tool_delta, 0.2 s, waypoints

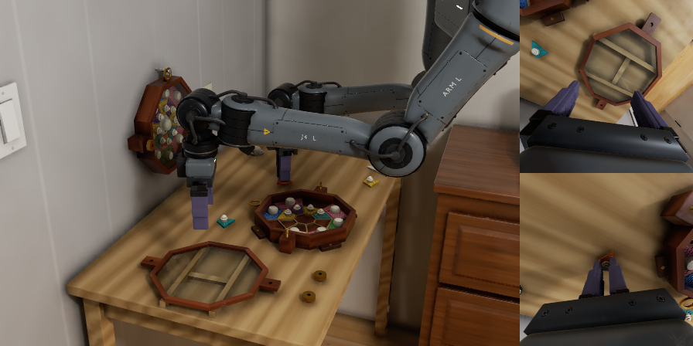R 63 690 1501, 0 100 0, 22 0 -98, 15. L -111 581 1092, 0 100 0, -2 0 -100, 94. Base. Camera 719, 0 42 91, 100 0 0

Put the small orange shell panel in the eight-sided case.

R501507474500500497485 L500500500 B500500500
